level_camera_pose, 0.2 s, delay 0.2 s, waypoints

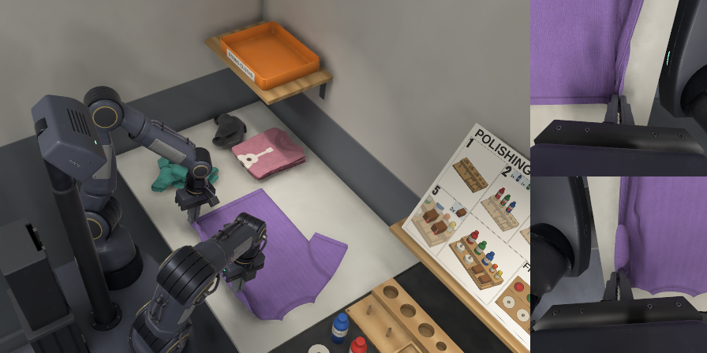R -36 1312 864, -12 99 -9, 82 15 55, 4. L -183 1363 1143, -13 99 -9, -83 -16 -54, 3. Base. Camera 1404, 2 72 70, 100 -3 0
R491828466488599491582515555004 L454841536487599491417484446003 B500500500

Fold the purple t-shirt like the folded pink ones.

R501826474475596483580530553003 L457839538474595483421469448000
